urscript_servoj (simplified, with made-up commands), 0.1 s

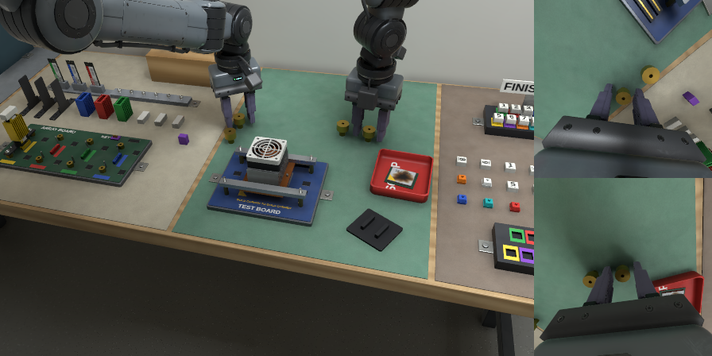R joints 54 14 -109 51 -47 -11 -41, 451 -156 25, 0 0 -100, -19 -98 0, 38. L joints 10 -4 -17 58 4 -70 48, 442 113 25, 0 0 -100, -55 84 0, 38. Torso joints 775. Base. Camera -335 -205 608, 70 24 -67, 28 -96 -6
right: servoj([0.9349, 0.2455, -1.9057, 0.8847, -0.8133, -0.1949, -0.7089])
right: rq_move(152)
left: servoj([0.1799, -0.0769, -0.3011, 1.0201, 0.0613, -1.2168, 0.8311])
left: rq_move(152)
set_torso([0.775])
set_base([0.000, 0.000, 0.0000])

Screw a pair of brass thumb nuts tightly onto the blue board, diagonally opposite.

right: servoj([0.9349, 0.2440, -1.9058, 0.8826, -0.8138, -0.1937, -0.7096])
right: rq_move(255)
left: rq_move(255)
